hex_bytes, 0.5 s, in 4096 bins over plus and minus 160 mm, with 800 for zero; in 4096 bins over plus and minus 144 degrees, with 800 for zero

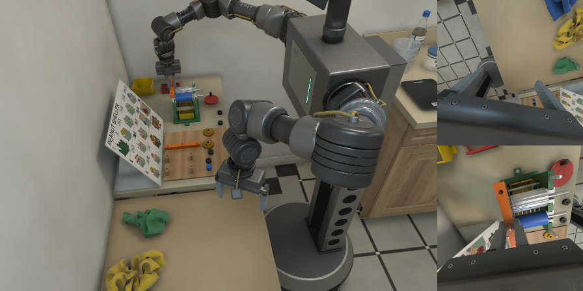R -274 897 1335, 1 100 -3, 100 -1 9, 17. L 22 745 545, 0 100 0, -92 0 40, 110. Base. Camera 1059, -4 70 71, 100 6 0

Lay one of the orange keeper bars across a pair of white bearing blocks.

80F80295E800800800FF5800800800800800800000800800800
